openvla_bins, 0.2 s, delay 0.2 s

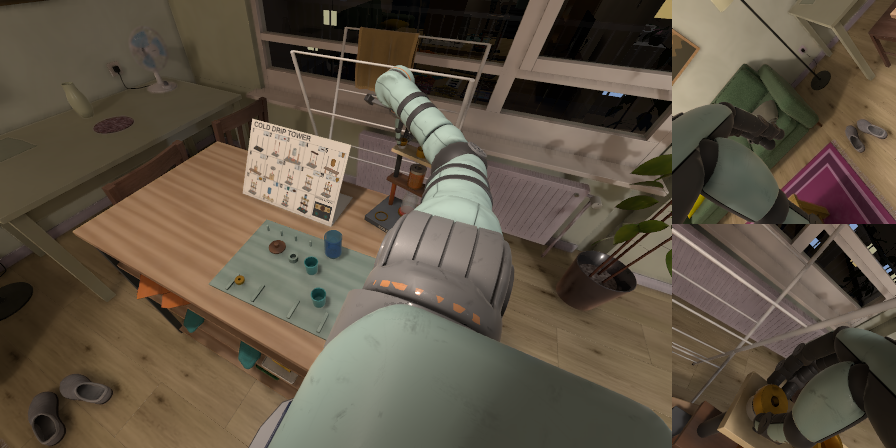R 202 -255 825, 0 69 72, 75 -48 46, 21, tips 12 21 104, 20 56 105, 5 55 105. L -562 227 17, -1 70 72, 89 33 -31, 81, tips 13 10 103, 18 -89 104, 3 -90 105. Base. Head -63 46. Camera 699, 0 -69 -72

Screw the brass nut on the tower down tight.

128 128 128 128 142 142 24 128 121 130 128 131 129 128 132 130 128 128 128 128 128 128 255 128 128 128 128 128 128 128 128 128 128 128 128 128 128
